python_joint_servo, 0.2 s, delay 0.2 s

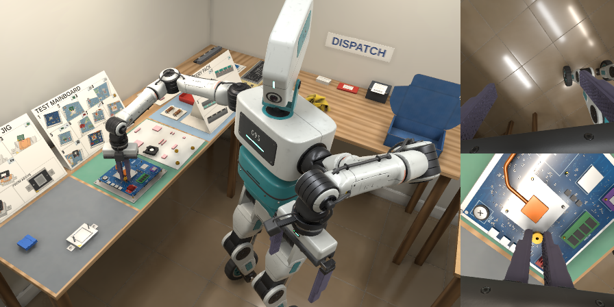R joints 83 62 -98 85 -92 76 -37, 483 -409 55, 0 0 -100, -87 49 0, 16. L joints 1 134 7 90 135 -96 5, 362 447 415, 0 0 -100, 0 -100 0, 128. Torso joints 384. Base. Camera 767 748 1146, -44 -63 -64, -84 54 5
right.servo_j([1.452, 1.090, -1.706, 1.491, -1.605, 1.331, -0.652])
right.gripper.move(0.016)
left.servo_j([0.023, 2.347, 0.126, 1.579, 2.353, -1.677, 0.096])
left.gripper.move(0.128)
torso.move(0.384)
base.move(0.000, 0.000, 0.000)

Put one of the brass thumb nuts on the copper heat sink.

right.servo_j([1.428, 1.093, -1.678, 1.491, -1.614, 1.333, 0.271])
right.gripper.move(0.000)
left.servo_j([0.023, 2.346, 0.125, 1.580, 2.353, -1.675, 0.097])
